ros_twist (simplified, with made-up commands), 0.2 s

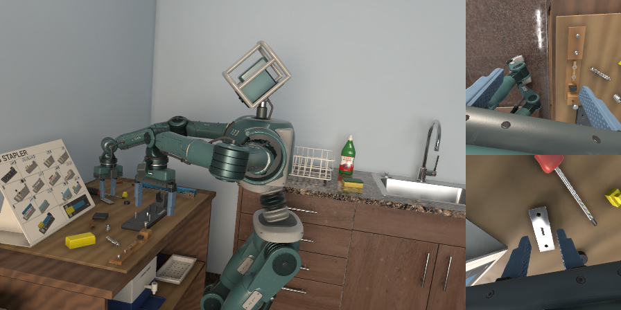R 623 -206 48, 0 1 -100, -68 -73 -1, 38. L 353 297 179, 0 -1 -100, 86 -51 0, 110. Base. Camera 185 1453 577, -4 -98 -19, -100 3 9

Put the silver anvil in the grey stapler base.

right_twist: {linear: {x: 0.000, y: 0.000, z: 0.000}, angular: {x: -0.02, y: 0.00, z: -0.02}}
right_gripper: {position: 0.038}
left_twist: {linear: {x: 0.000, y: 0.000, z: 0.000}, angular: {x: 0.00, y: 0.00, z: 0.00}}
left_gripper: {position: 0.110}
cmd_vel: {linear: {x: 0.000, y: 0.000}, angular: {z: 0.00}}
